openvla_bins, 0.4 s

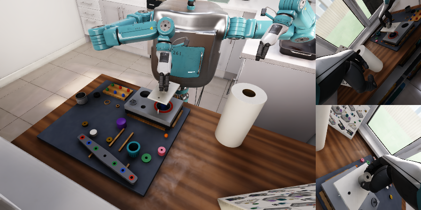R 28 -81 764, -2 73 68, -15 67 -73, 24, tips 15 27 124, 24 67 125, 5 66 125. L 418 -190 758, -2 73 69, 62 -53 58, 12, tips 17 -27 106, 18 -66 108, 7 -43 74. Base. Camera 650, 2 -73 -68

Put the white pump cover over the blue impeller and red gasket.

128 132 132 126 131 128 24 128 128 128 128 127 128 128 128 128 128 128 128 128 128 128 34 128 128 128 128 128 128 128 128 128 128 128 128
